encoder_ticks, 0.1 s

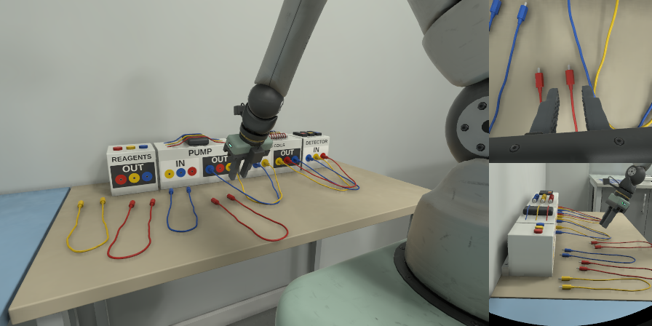R joints 7 29 13 126 46 -5 -54, 553 45 867, 49 7 -87, 16 -99 1, 26. Torso joints 498. Camera -57 322 1072, 87 -42 -25, -44 -90 1
2129,2373,2195,3477,2575,1996,1439,26,498

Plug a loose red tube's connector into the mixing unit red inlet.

2180,2378,2248,3497,2548,1978,1442,26,498
